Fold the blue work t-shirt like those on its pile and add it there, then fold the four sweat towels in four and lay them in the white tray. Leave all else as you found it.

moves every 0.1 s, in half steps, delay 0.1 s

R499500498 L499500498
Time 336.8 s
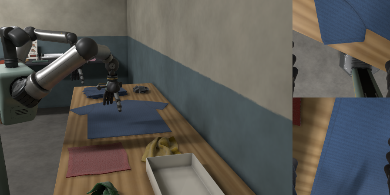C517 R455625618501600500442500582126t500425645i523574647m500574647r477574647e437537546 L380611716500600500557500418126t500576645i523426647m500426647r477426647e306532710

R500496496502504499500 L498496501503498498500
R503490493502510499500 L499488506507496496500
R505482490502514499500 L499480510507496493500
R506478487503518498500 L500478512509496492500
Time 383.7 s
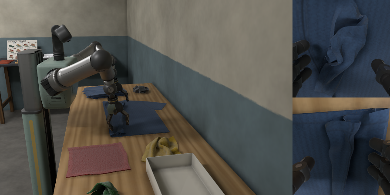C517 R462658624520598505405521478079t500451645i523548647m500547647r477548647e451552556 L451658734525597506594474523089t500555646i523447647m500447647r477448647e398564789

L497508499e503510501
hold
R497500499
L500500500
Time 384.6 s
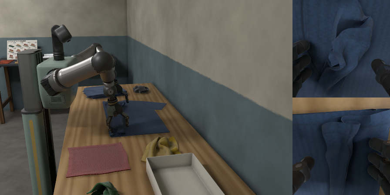C517 R462661624520598505405521478079t500451645i523548647m500547647r477548647e452554557 L451660734525597506594474523089t500555646i523447647m500447647r477448647e399567790

R514500500 L518500505
R520500501 L524500508
R525502503 L530500509
R530502502 L535500510
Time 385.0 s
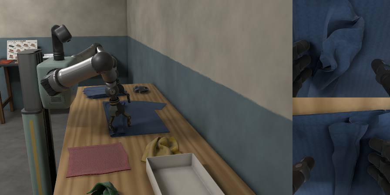C517 R465660624520598505405521477079t500451645i523548647m500547647r477548647e452554557 L455660735525597506594474523089t500555646i523447647m500447647r477448647e400567789

R532500501 L539500513502500499500
R532500501 L539500513
R532500501 L538500511
R532500501 L539500513
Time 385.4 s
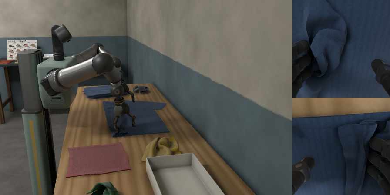C517 R472661624520598505405520478079t500451645i523548647m500547647r477548647e453555557 L464660738525597506594474522089t500555646i523447647m500447647r477447647e403566788

R533500503 L539500513e516508495
R533500500 L538500514e514510496
R533500500e503498508 L538500514
R533502500 L539498513
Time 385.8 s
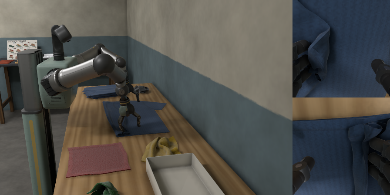C517 R480660625520598505405520477079t500451645i523548647m500547647r477548647e454556557 L472660741525597506594474522089t500555646i523447647m500447647r477447647e407567787

R533500500 L540500514
R533500500 L540500514
R532500501 L540500514
R527500501 L539500513
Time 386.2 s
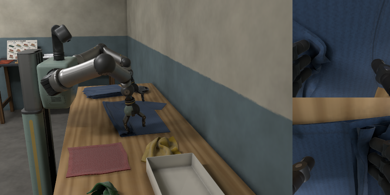C517 R487660625520598505405520478079t500451645i523548647m500547647r477548647e455556559 L482660744525597506594474522089t500555646i523447647m500447647r477447647e410567785

R524496501 L535498510t500500499
R523490502 L531496511
R523482502 L528490510
R521476503 L526482507
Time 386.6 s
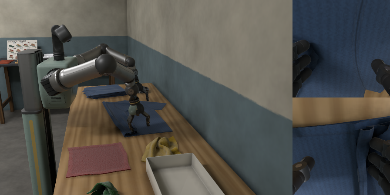C517 R493659626520598505405520478079t500451645i523548647m500547647r477548647e455557560 L490659747525597506594474522089t500554645i523447647m500447647r477447647e414567782

R518472502 L523470506
R518468502 L522462507
R516468502 L518462505
R511474502e495482510 L514468503e505480490
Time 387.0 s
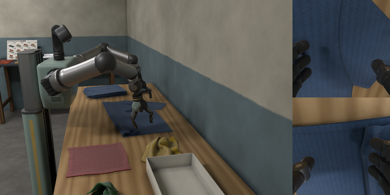C517 R498653626520598505405521478079t500451645i523548647m500547647r477548647e455554561 L495654748525597506594474523089t500554645i523447647m500447647r477447647e416565780

R507480503 L508474502
R503484501 L506480501
R500492500
hold
